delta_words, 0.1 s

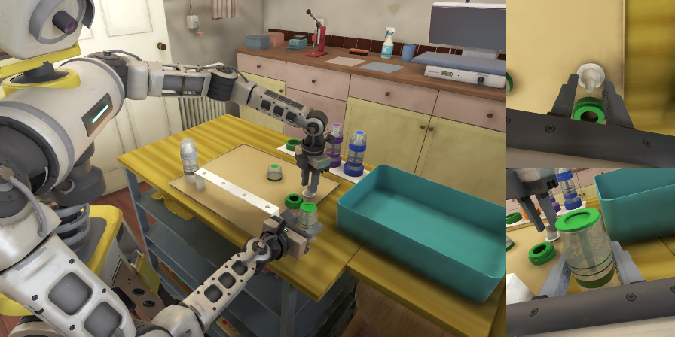R 132 549 616, 67 19 72, 73 0 -68, 51. L 164 561 800, 0 100 0, 47 0 -88, 33. Base. Camera 603, -1 53 85, 100 2 0

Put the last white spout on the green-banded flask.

R down 1 tipaway 0 close 11 L right 0 tipaway 0 close 23 B500500500
